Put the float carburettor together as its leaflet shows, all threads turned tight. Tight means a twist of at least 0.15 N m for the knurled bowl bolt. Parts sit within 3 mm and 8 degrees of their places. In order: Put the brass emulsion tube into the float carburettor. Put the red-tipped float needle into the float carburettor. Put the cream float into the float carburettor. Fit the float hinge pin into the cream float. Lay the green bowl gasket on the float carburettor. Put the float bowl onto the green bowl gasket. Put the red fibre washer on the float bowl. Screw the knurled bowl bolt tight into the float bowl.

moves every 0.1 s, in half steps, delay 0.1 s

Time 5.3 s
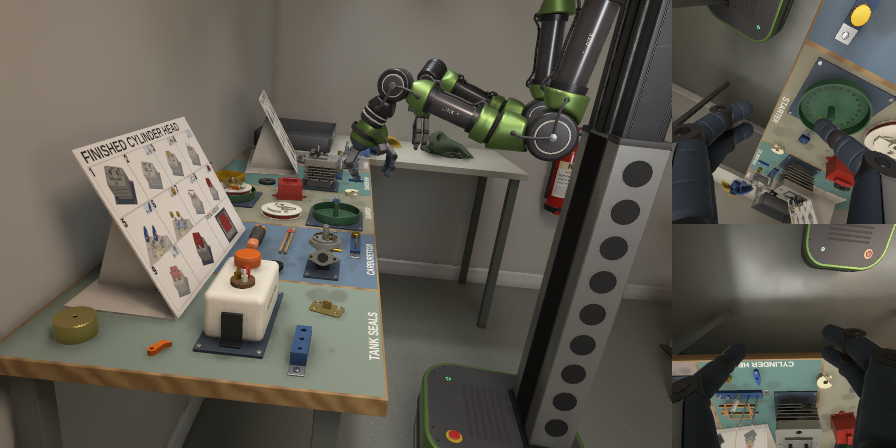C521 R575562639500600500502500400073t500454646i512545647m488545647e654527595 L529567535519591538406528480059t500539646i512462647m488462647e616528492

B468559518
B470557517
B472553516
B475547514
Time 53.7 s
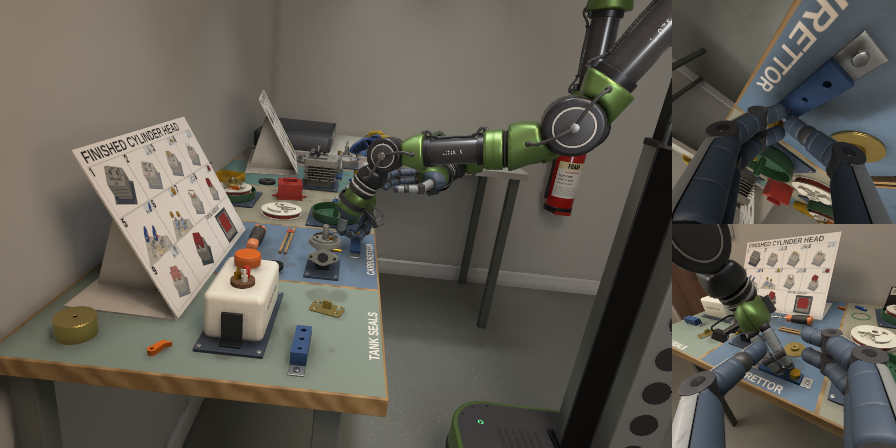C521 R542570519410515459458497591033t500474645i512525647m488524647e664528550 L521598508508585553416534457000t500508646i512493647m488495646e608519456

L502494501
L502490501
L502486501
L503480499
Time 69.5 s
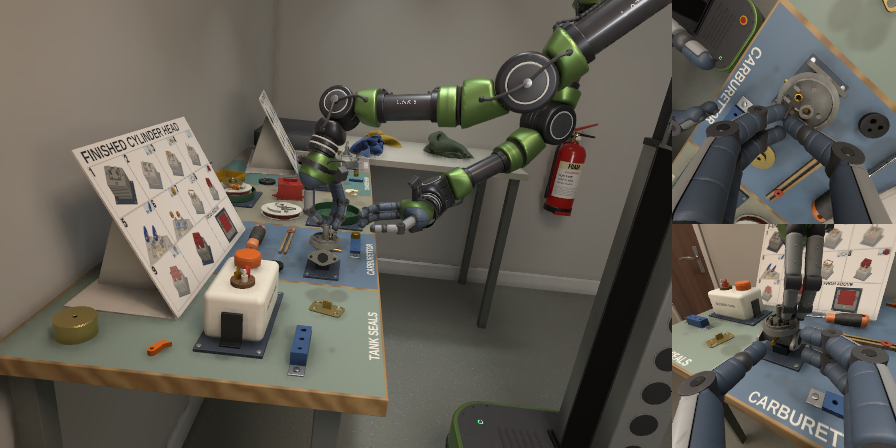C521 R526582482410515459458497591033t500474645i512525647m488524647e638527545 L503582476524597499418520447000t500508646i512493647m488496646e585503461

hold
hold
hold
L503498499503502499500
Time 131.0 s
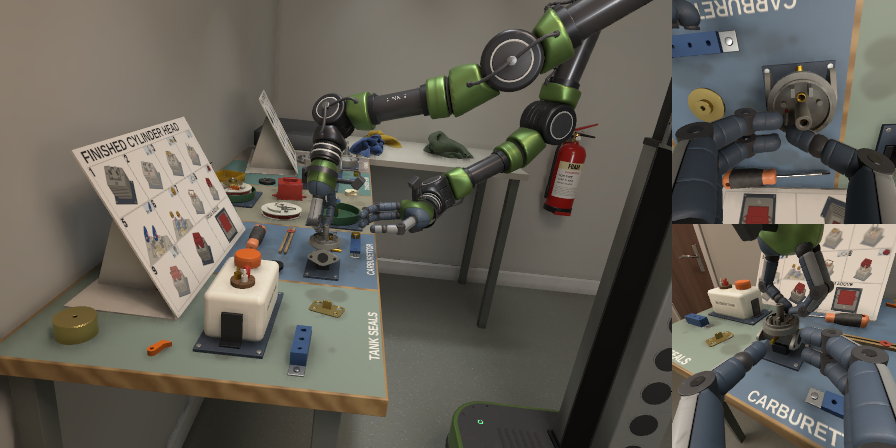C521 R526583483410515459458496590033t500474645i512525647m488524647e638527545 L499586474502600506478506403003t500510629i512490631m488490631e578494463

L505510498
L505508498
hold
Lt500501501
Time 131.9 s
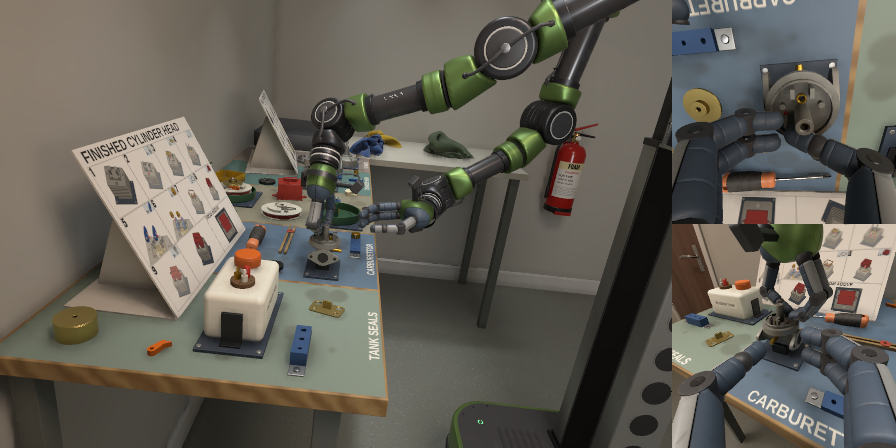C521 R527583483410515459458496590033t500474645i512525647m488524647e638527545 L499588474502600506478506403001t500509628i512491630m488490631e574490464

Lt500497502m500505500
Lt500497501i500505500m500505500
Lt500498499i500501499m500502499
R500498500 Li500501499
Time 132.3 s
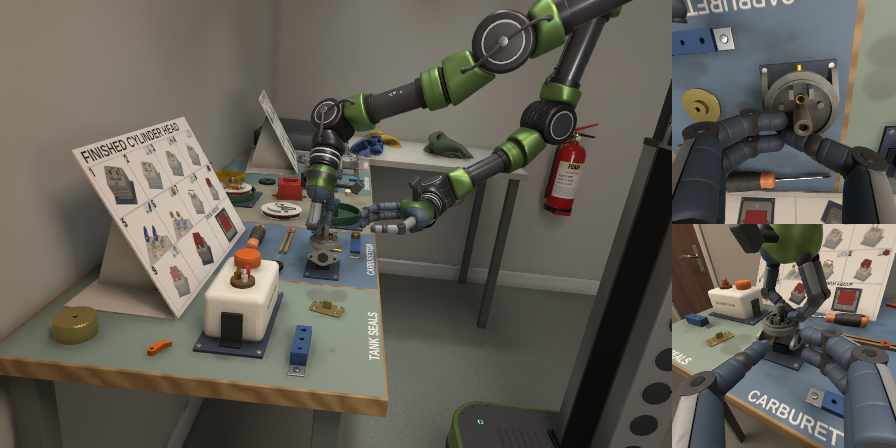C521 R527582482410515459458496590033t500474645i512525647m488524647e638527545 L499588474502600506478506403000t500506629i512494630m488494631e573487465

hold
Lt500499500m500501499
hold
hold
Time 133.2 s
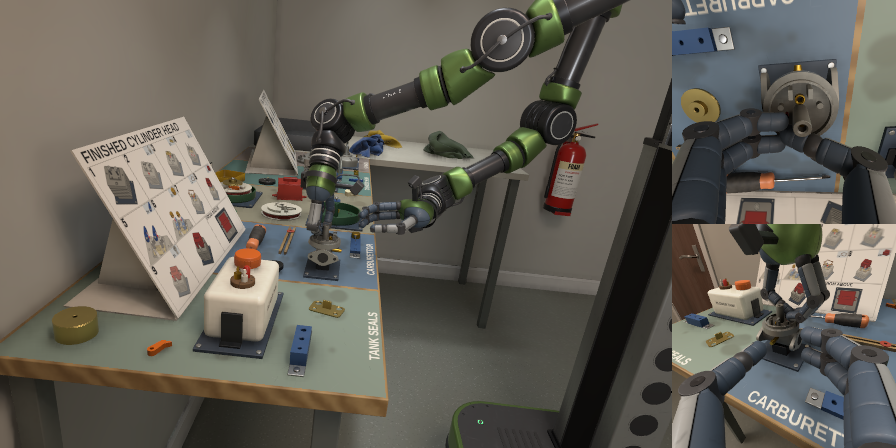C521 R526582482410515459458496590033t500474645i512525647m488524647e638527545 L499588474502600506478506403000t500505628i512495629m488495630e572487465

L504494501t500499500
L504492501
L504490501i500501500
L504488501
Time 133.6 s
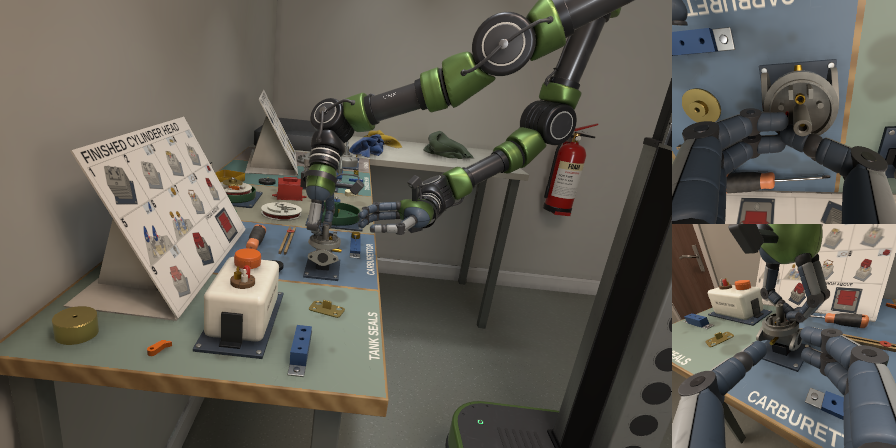C521 R526582482410515459458496590033t500474645i512525647m488524647e638527545 L499588474502600506478506403000t500506629i512495630m488495630e573488465

hold
hold
hold
L504496500
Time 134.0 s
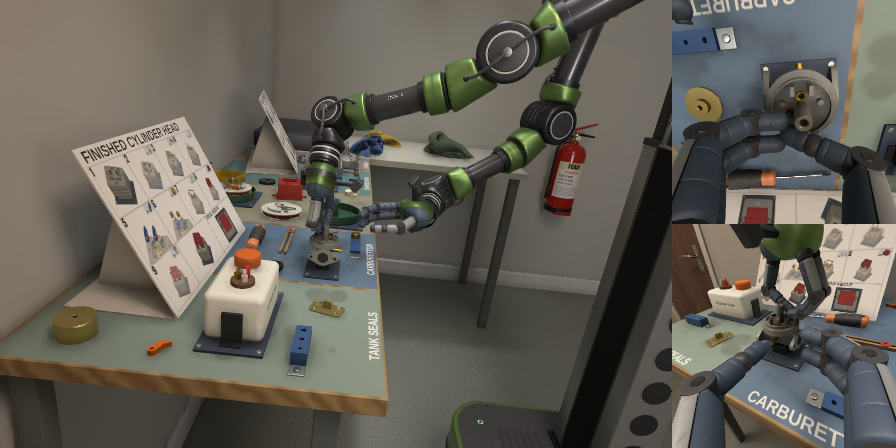C521 R526582483410515459458496590033t500474645i512525647m488524647e638527545 L498587474502600506478506403000t500505629i512495630m488495630e575491464

hold
L504496500
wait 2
L505496498493502506500
L507494498488504510500t500502500i500498500m500499500
L507494498488504510500t500505501i500496501m500496501
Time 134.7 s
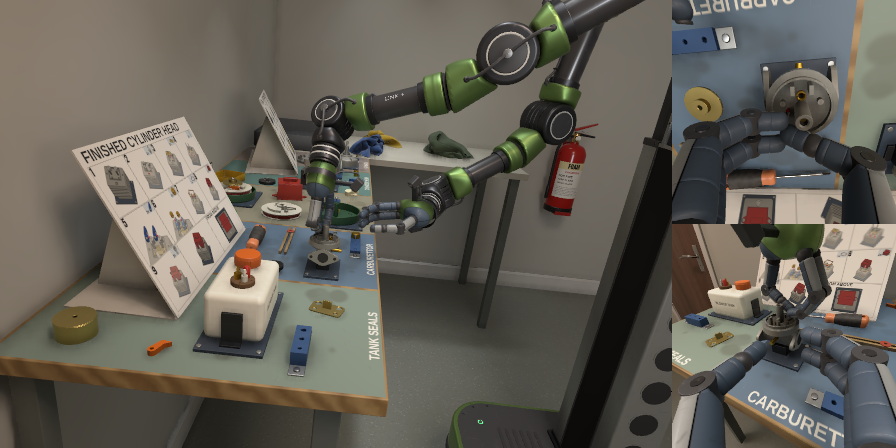C521 R526582483410515459458496590033t500474645i512525647m488524647e638527545 L498587474501600505477505403000t500505629i512495630m488495630e576492464

Lt500505501
L505498498
L505504498i500498500m500498500
L503506499i500499500
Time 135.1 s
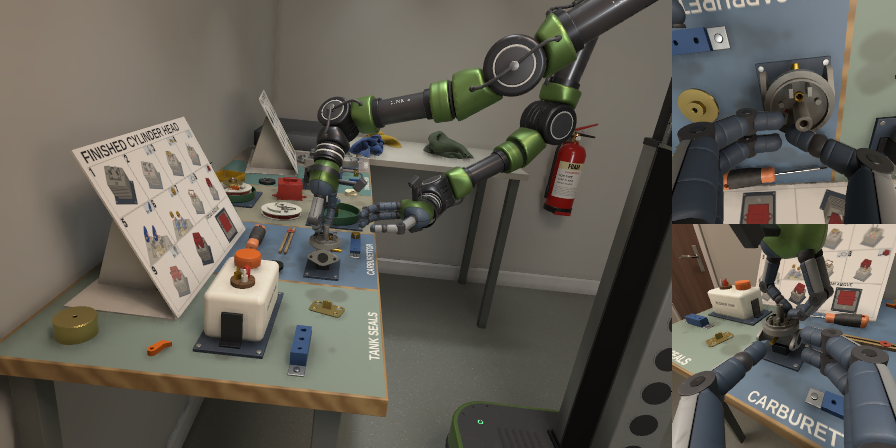C521 R526582483410515459458496590033t500474645i512525647m488524647e638527545 L499586474497600500476500403002t500510630i512491631m488491631e580496464

L503506499
L503506499
hold
L504504500
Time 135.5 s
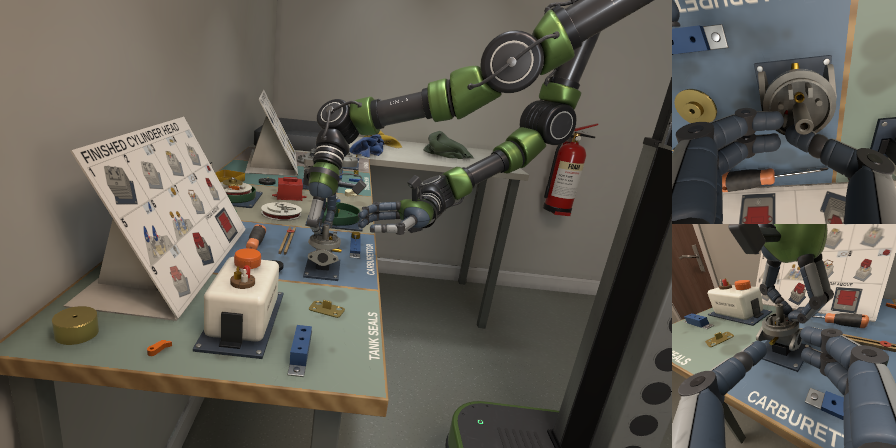C521 R526582483410515459458496590033t500474645i512525647m488524647e638527545 L499588474497600500476500403002t500510629i512491630m488490631e579495465

hold
Lt500501501
Lt500502501i500499501
hold
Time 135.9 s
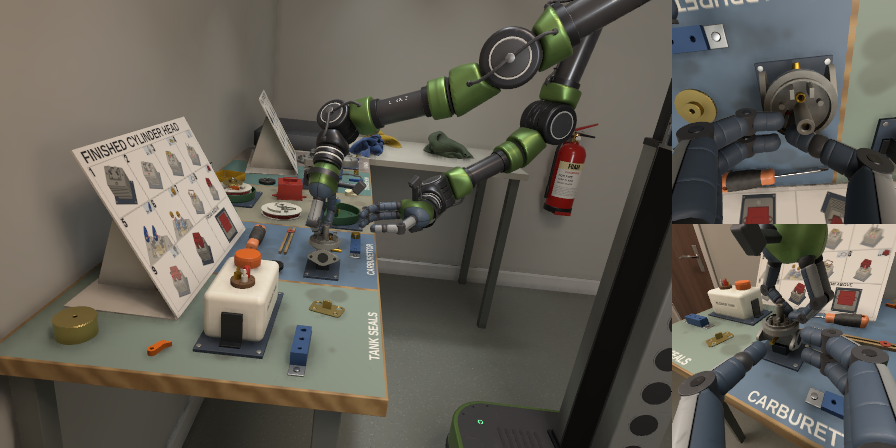C521 R526582483410515459458496590033t500474645i512525647m488524647e638527545 L498588474497600500476500403001t500510629i512491630m488490631e578494465

Li500498502
hold
Lt500502502
L505504498t500498501i500502502m500504500
Lt500496501i500503501m500505500
Li500504501m500505500
L505504498t500498499i500501500m500501499
Lt500498499i500501500m500502499
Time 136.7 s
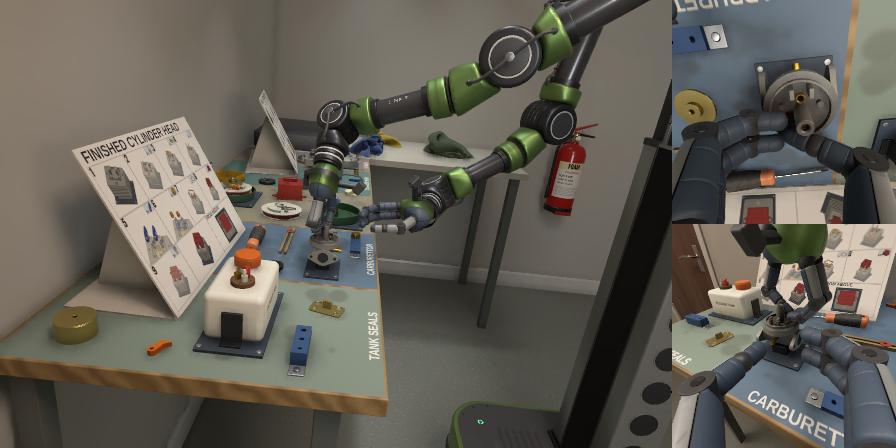C521 R527582483410515459458496590033t500474645i512525647m488524647e638527545 L499588474497600500476500403000t500507629i512495629m488494631e577493465

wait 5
Lt500497498i500502500m500502499
Lt500494497i500503499m500504498
Lt500494496i500503499
hold
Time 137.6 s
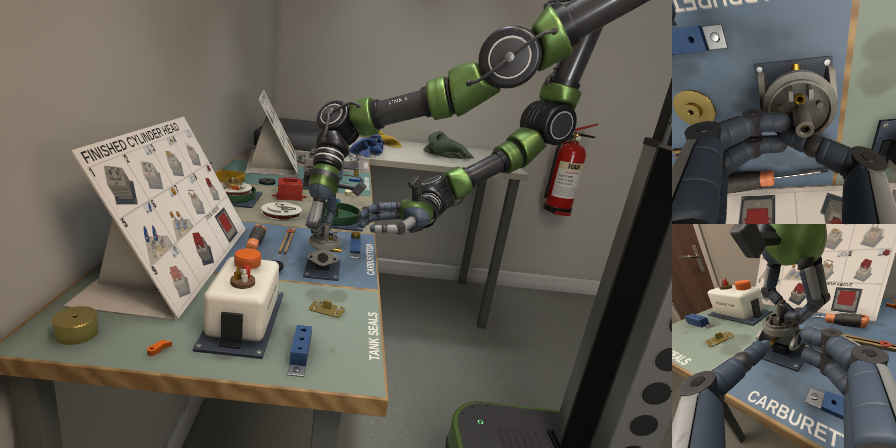C521 R526582483410515459458496590033t500474645i512525647m488524647e638527545 L499588474497600500476500403000t500505628i512497628m488496630e577493465

Lm500504498
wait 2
L504500500
hold
L504498500
hold
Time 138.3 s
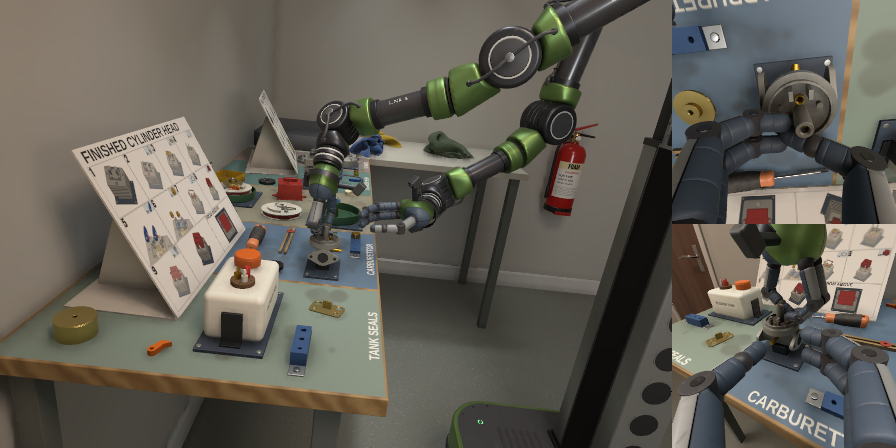C521 R526582483410515459458496590033t500474645i512525647m488524647e638527545 L499588474497600500476500403000t500505628i512497628m488496630e577493465

L504494500
L504492500
L504488500
L504484500m500503498
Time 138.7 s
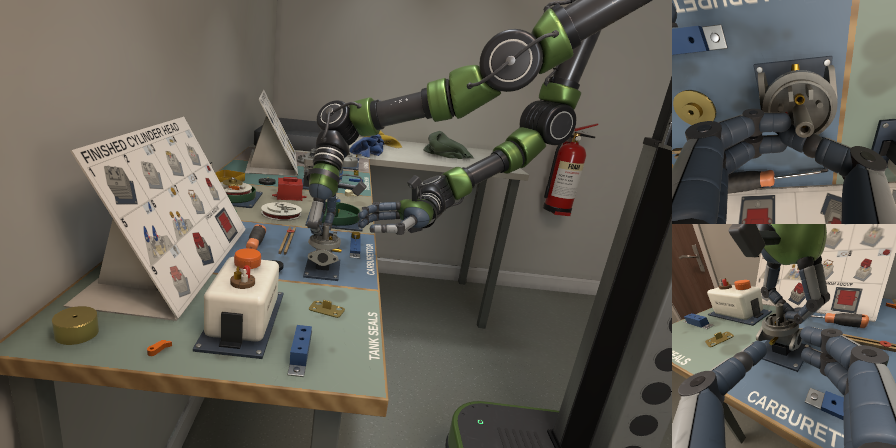C521 R526583483410515459458496590033t500474645i512525647m488524647e638527545 L499588474498600500476500403000t500505628i512497629m488496630e578494465

L504480500i500503499m500504497
L504480500t500495497
L504486500
hold
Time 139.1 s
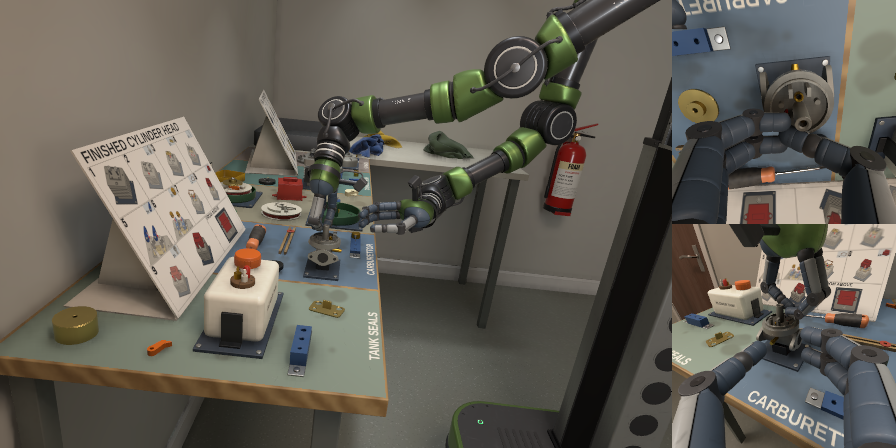C521 R527582483410515459458496590033t500474645i512525647m488524647e638527545 L499586474497600500476500403000t500504628i512497629m488497629e580497464

hold
hold
hold
Lt500497499i500502500m500502499
Lt500500501i500500501m500500501
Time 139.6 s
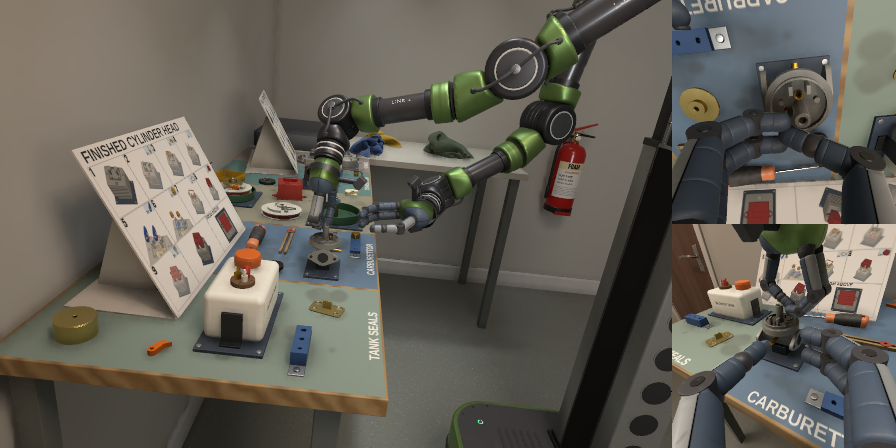C521 R526582483410515459458496590033t500474645i512525647m488524647e638527545 L499585474497600500476500403000t500504628i512497629m488497629e581498464

hold
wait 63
L501494496501500498500
L501492492500502494500t500500499i500499500m500499499
L500488489502502494500t500507500i500493501m500493500
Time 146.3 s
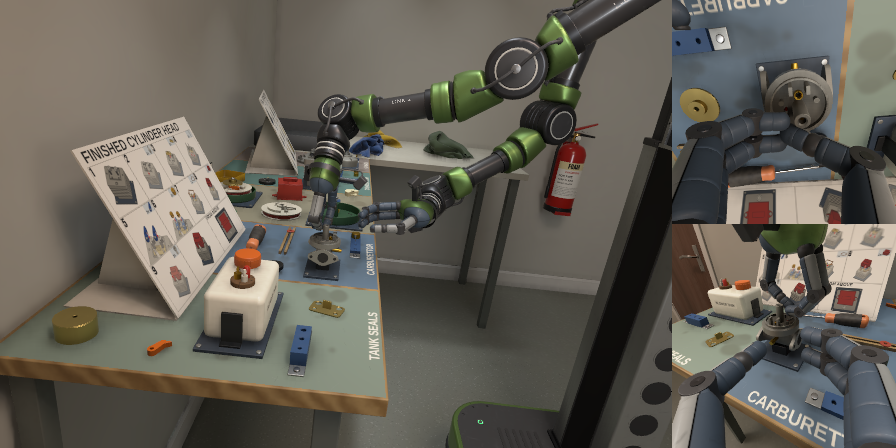C521 R526582483410515459458496590033t500474645i512525647m488524647e638527545 L499585474498600500476500403000t500505629i512496630m488496631e581497464

L498488489t500504500i500496500m500496500
L498490489503502499500t500511500i500489500m500489500
L500492489503502499500t500504500i500496500m500496500
L499492491t500509500i500490500m500490500
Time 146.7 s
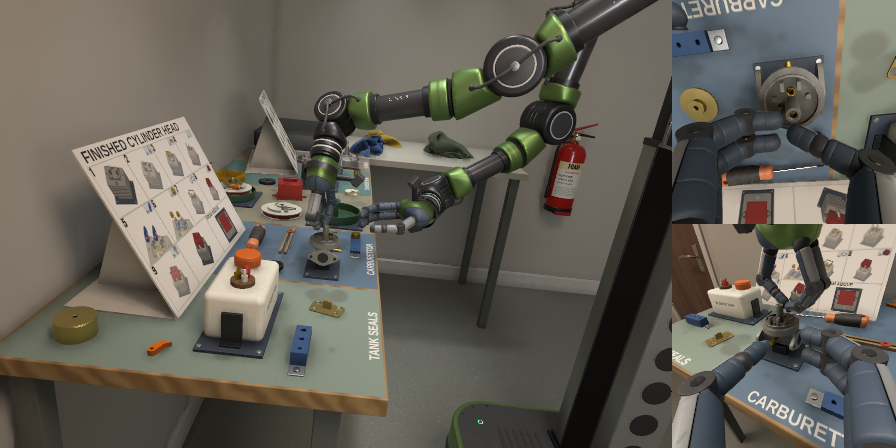C521 R526582483410515459458496590033t500474645i512525647m488524647e638527545 L498584472500600501475501403007t500513629i512489630m488488630e580496463

L499494491503502499500t500504500i500496500m500496500
L499496491503504499500t500508500i500491500m500492500
L497498490t500504500i500496500m500496500
L497498490t500507500i500493500m500493500
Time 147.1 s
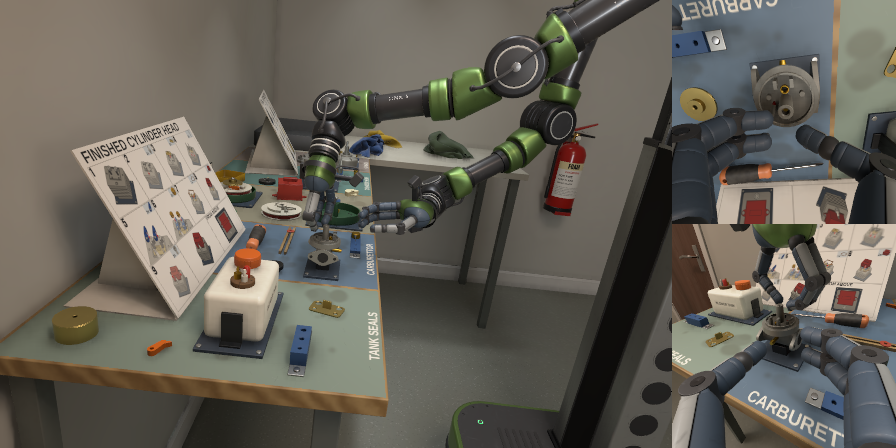C521 R526582483410515459458496590033t500474645i512525647m488524647e638527545 L497583471501600503473503404022t500520629i512481630m488481631e579497462

L497498490502502501500t500504500i500496500m500496500
L499498491502502501500t500507500i500493500m500493500
L499498491503502499500t500503500i500496500m500496500
L499498491503504499500t500506500i500493500m500493500
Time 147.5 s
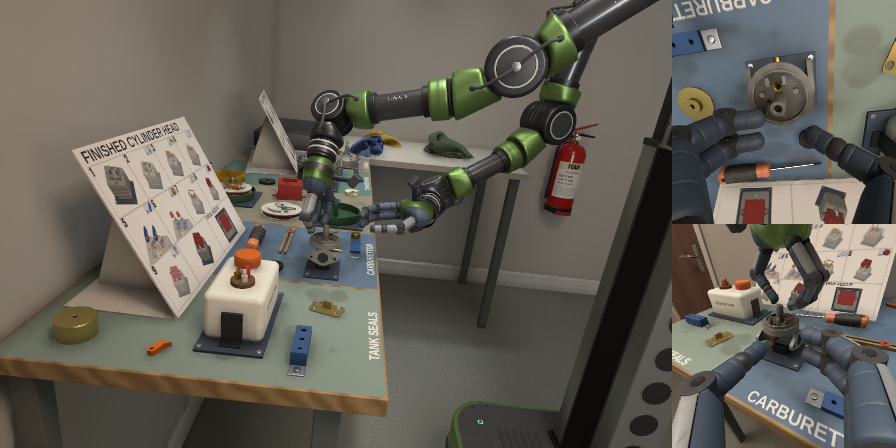C521 R526582483410515459458496590033t500474645i512525647m488524647e638527545 L497584470501600504472504404035t500527629i512475631m488475631e579497461

L497496490t500504500i500496500m500496500
L497496490t500506502i500494502m500494502
L497494490503502499500t500504501i500497501m500496501
L499490491504502500500t500506505i500494505m500494505
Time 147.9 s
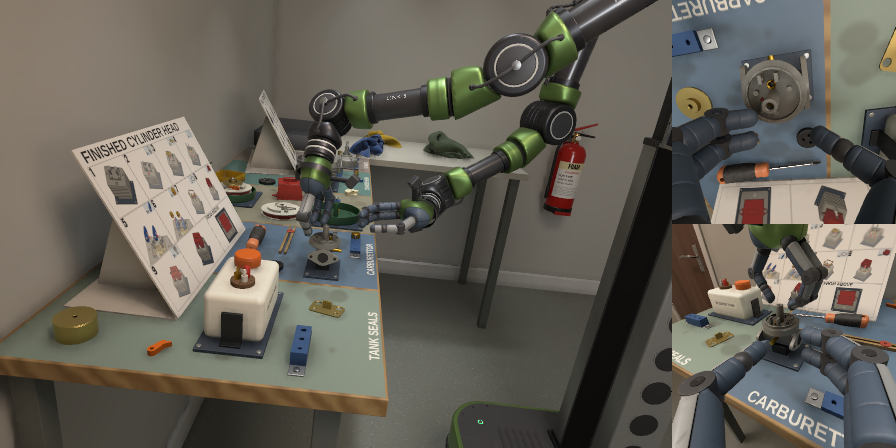C521 R526582483410515459458496590033t500474645i512525647m488524647e638527545 L496583468502600505471505405047t500533630i512469632m488469632e578496461

L500488489t500505505i500495505m500495505
L500490489502502501500t500506508i500494508m500494508
L498490489502502501500t500503505i500497505m500497505
L496492488503504499500t500505507i500495507m500495507
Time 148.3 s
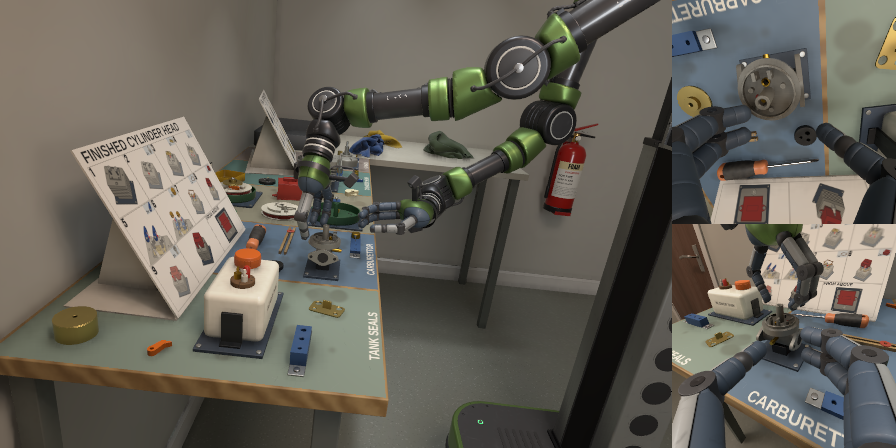C521 R526582483410515459458496590033t500474645i512525647m488524647e638527545 L495582467502600506470507405059t500539636i512463637m488462637e579497459

L497494486
L497496486503504499500t500505506i500495506m500495506
L497496486m500497503
hold
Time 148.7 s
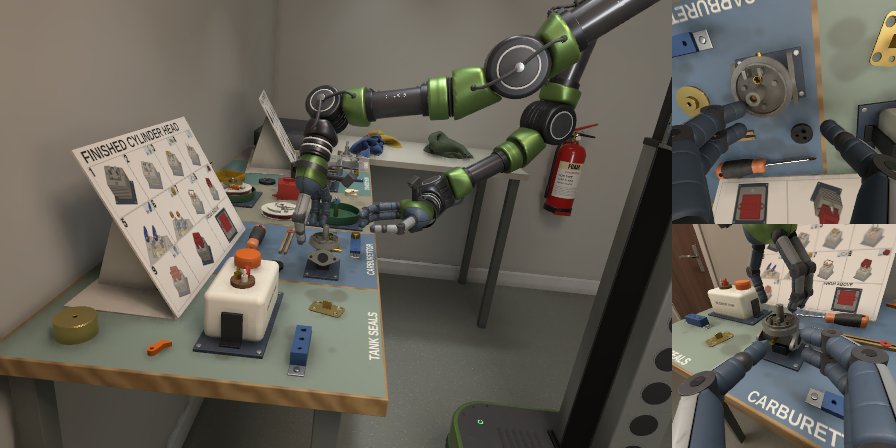C521 R526582483410515459458496590033t500474645i512525647m488524647e638527545 L494582465503600507468508406070t500544643i512457645m488456645e578497458

hold
hold
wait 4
L502498501
hold
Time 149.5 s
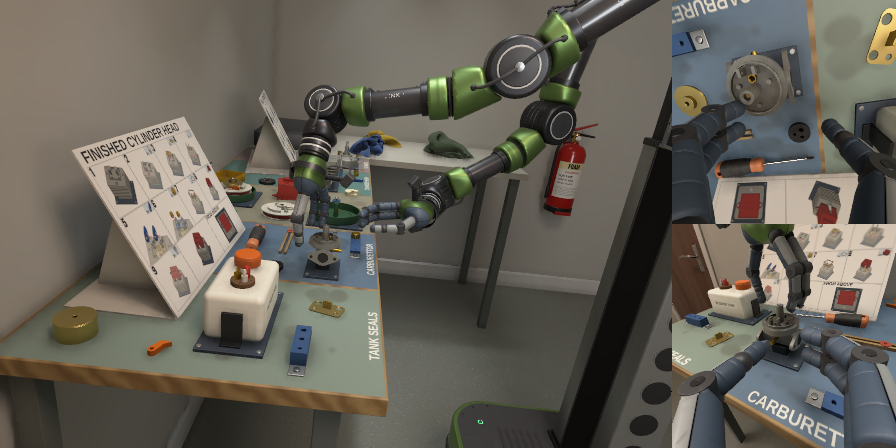C521 R526582483410515459458496590033t500474645i512525647m488524647e638527545 L494582464503600508467508406074t500546646i512455647m488455646e578497457

hold
hold
hold
L504498500497500501500
L506496502490498503500
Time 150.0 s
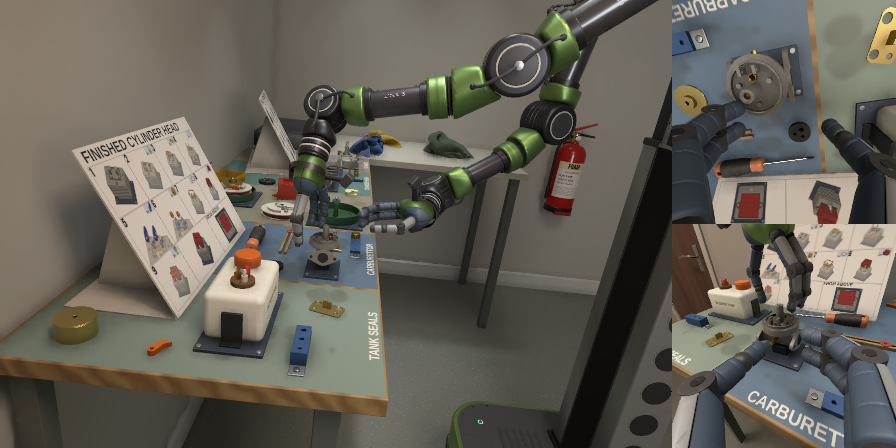C521 R526582483410515459458496590033t500474645i512525647m488524647e638527545 L493582464503600508467508406074t500546646i512455647m488455646e578496457

L506494502480498507500
L507492505470496510500
L507492505466496511500
L507492505463496512500
